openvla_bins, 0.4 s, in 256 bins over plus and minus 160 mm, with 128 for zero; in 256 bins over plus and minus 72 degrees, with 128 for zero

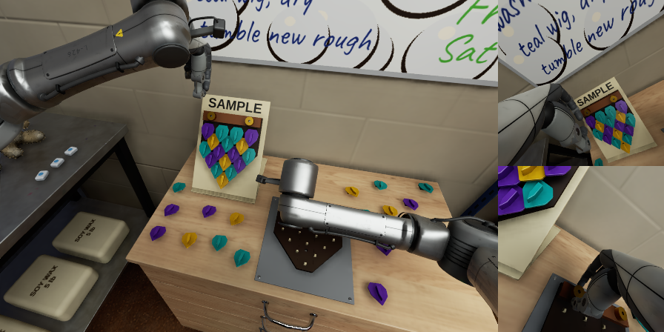R 130 102 743, -1 73 68, 38 -63 68, 11, tips 15 30 134, 17 67 135, 7 49 67, -11 46 60. L -105 -172 568, 0 72 69, -9 69 -72, 5, tips 17 -35 122, 19 -66 124, 7 -47 80, -11 -44 71. Base. Camera 631, 0 -72 -69

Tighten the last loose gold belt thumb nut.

128 127 128 128 136 135 0 129 129 128 128 129 128 128 128 128 128 128 128 128 128 128 128 128 128 11 128 128 128 128 128 128 128 128 128 128 128 128 128 128 128
